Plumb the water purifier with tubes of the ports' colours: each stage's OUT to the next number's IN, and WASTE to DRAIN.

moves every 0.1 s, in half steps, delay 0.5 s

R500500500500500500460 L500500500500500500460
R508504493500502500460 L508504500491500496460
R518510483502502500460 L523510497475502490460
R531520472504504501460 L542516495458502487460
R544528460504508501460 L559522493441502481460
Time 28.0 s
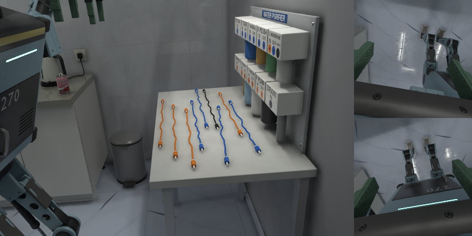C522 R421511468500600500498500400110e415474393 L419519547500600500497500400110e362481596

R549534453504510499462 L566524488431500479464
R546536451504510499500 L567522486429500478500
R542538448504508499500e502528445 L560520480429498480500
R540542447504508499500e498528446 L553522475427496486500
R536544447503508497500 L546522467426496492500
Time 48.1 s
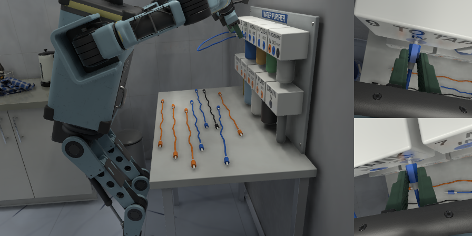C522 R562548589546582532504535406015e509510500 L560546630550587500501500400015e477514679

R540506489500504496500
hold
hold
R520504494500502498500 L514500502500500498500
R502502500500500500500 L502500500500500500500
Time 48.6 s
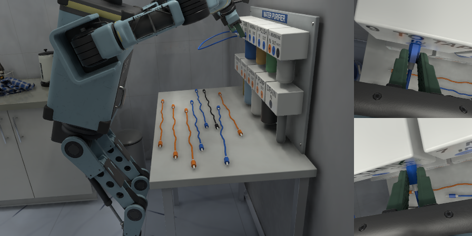C522 R563547589549581532504535406013e509510500 L561545630551586500502499400015e478514678

R498500500 L500500500
R498502500500500500512 L500500500500500500510
hold
hold
hold
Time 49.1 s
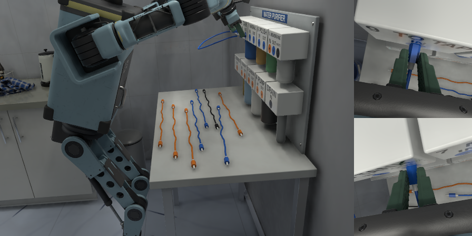C522 R564547589548581532504535406013e509510500 L561545630551586500502499400015e478514679

R496496500 L496496500
R484480494 L482480500
R468462483500500500503 L466462501500500498503
R450458471498506502500 L452456509500494498500
R439470461498514504500 L442470523500486500500
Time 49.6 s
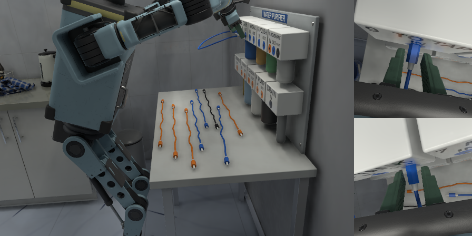C522 R563548589548582532504535406025e509509499 L561546630550586500502499400025e477514679

R433508449496528506500 L437512547498472502500
R431550439492542508500 L437552567498458502500
R433574435490550510500 L439576575500452502500e443530535
R437580435492552510500 L441582573500452502500
R445586435492550510500 L447588565498452502500
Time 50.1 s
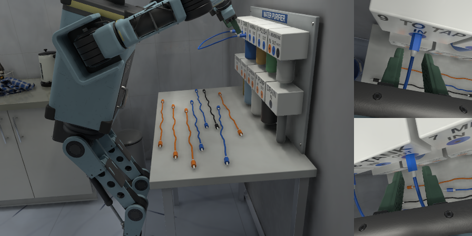C522 R555540585548582530501534406028e508502493 L553538631551586502505499400028e471512683

R451590437490550510500e506514508 L451596557498450502500
R459594441490550510500e510520514 L455602553500450502500
R463594445492550510500 L457606549500452502500
R469594445492548510500 L461608543498452502500
R473594446492546510500 L463610539498452502500
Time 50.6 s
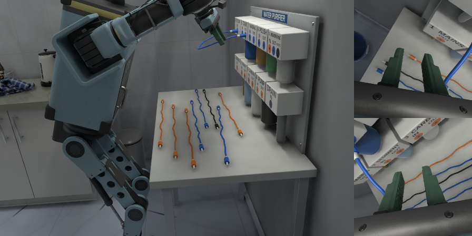C522 R539553570550586508466528410028e507501488 L538552647547587519539499408028e459519690

R475600448492548510500 L467612533500452500500e508520498
R479602454492548510500 L470612524500450500500e524516492
R487602460492550510500 L478608508498450500500e546518483
R493606468492550510500 L486602490498450502500
R508598482492546508500 L503580458498454502500
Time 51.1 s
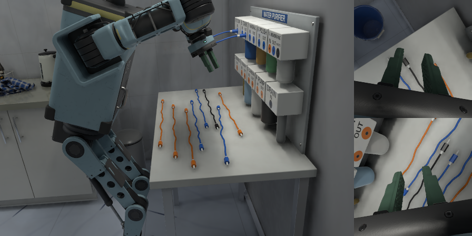C522 R528577554539590480427517433028e510508490 L526579661532588536576499435028e452529694

R520588496492538508500 L517560432498458500500
R522570504496530506500 L521540432500468500500
R516548506498520504500 L517526448500478500500
R508522504498510500500 L508512472
R502506502
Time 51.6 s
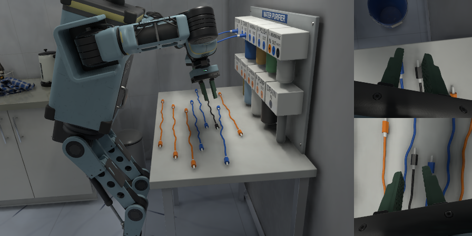C522 R523605542517590459404505472028e513526493 L519609666511588546597500477028e461535691

hold
L500500500
hold
R500500500
R498508494502500500494 L504510502500498500494
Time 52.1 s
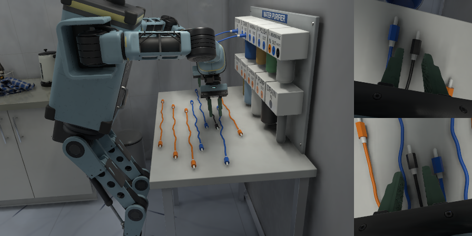C522 R527622543501588453400500497028e513539500 L523619652499588547600500503028e479540680

R498524484 L510526508
R498536478500498502500 L510536512
R500536480 L506536516
R500530484 L500530516
R500520488 L498520512
R500512494 L500512506
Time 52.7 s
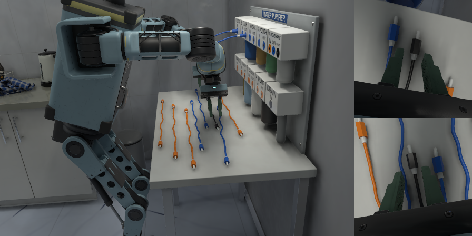C522 R527622542502588453400500497022e513539499 L523620652499588547600500503028e479540680

R500512494500500500500 L500508502
hold
R500512494500500502478 L500502500500500500478
hold
L504502500498500500500
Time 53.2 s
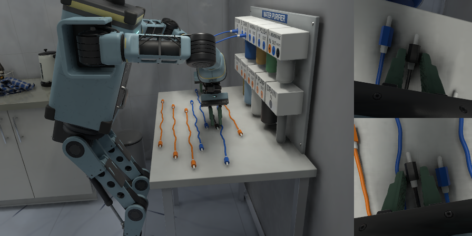C522 R527629538502588453400500496022e513543497 L525628655499588547600500503022e480544679

hold
R498506496 L504500500
R496492496 L502486500
R494474498 L500468498
R496452502 L496450498e494472508
